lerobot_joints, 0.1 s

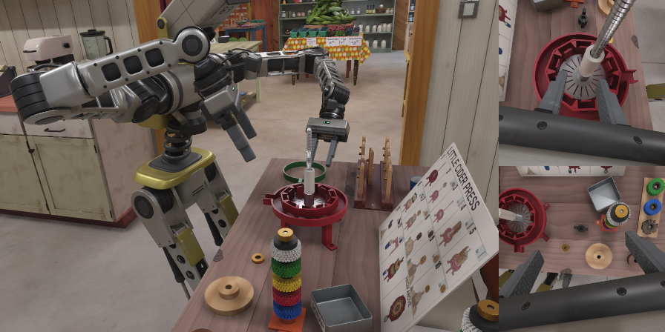R joints 144 72 -121 113 -72 78 10, 426 -296 1126, 37 21 -90, 49 -87 0, 110. L joints 90 44 -101 104 -63 41 -43, 445 32 958, 4 -71 -70, -100 -6 0, 39. Torso joints 407. Base. Camera 802 -896 1394, -49 77 -41, 86 51 -6
{"right_j1.pos": 144.3, "right_j2.pos": 72.2, "right_j3.pos": -121.5, "right_j4.pos": 113.2, "right_j5.pos": -72.3, "right_j6.pos": 78.4, "right_j7.pos": 10.0, "right_grip.pos": 100, "left_j1.pos": 90.2, "left_j2.pos": 44.1, "left_j3.pos": -101.0, "left_j4.pos": 103.8, "left_j5.pos": -63.1, "left_j6.pos": 41.1, "left_j7.pos": -42.5, "left_grip.pos": 36, "t1.pos": 407.5, "forward.pos": 0.0, "left.pos": 0.0, "turn_left.pos": 0.0}

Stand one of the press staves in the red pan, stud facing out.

{"right_j1.pos": 144.1, "right_j2.pos": 72.4, "right_j3.pos": -121.6, "right_j4.pos": 113.4, "right_j5.pos": -72.5, "right_j6.pos": 78.2, "right_j7.pos": 10.1, "right_grip.pos": 100, "left_j1.pos": 93.5, "left_j2.pos": 47.0, "left_j3.pos": -103.3, "left_j4.pos": 99.9, "left_j5.pos": -63.6, "left_j6.pos": 47.3, "left_j7.pos": -42.9, "left_grip.pos": 32, "t1.pos": 409.1, "forward.pos": -0.1, "left.pos": 0.0, "turn_left.pos": 0.0}
